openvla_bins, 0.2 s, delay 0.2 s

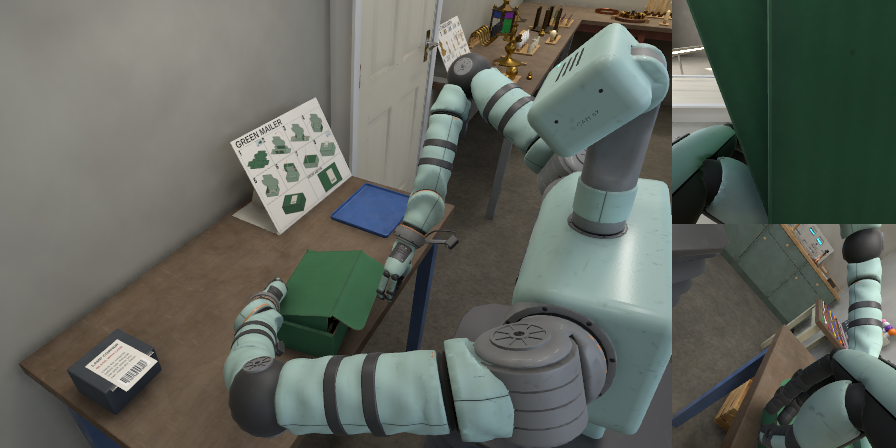R 116 150 948, -14 85 51, -59 33 -73, 9, tips 12 29 104, 18 50 106, 4 50 105. L -162 170 1032, -45 24 86, -54 69 -48, 22, tips 13 -22 105, 18 -57 106, 4 -57 105. Base. Camera 804, 0 -81 -58

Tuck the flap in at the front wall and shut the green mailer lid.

121 135 136 134 117 143 29 128 128 128 128 128 128 128 128 128 128 128 128 128 128 128 70 128 128 128 128 128 128 128 128 128 128 128 128
